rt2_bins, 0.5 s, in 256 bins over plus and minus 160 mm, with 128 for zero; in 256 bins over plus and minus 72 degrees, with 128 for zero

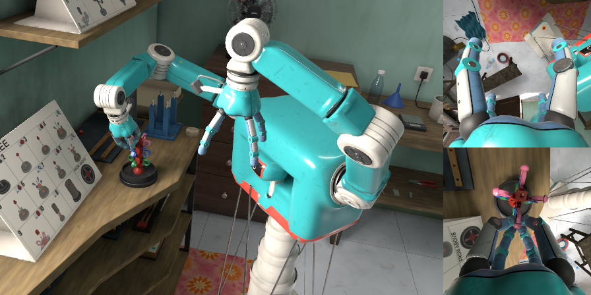R 433 -325 975, -36 -19 -91, -4 98 -19, 3, tips 0 -9 124, 7 0 123, 0 7 124, -7 0 125. L 413 204 1260, 0 0 -100, 0 -100 0, 126, tips 0 73 123, 73 0 123, 0 -73 123, -73 0 123. Base. Camera 864 817 1679, -49 -72 -49, -85 51 10

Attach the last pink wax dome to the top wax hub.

0 123 125 122 128 128 128 255 128 128 128 129 128 128 129 127 128 129 129 127 128 128 128 128 128 128 0 128 128 128 128 128 128 128 128 128 128 128 128 128 128 128
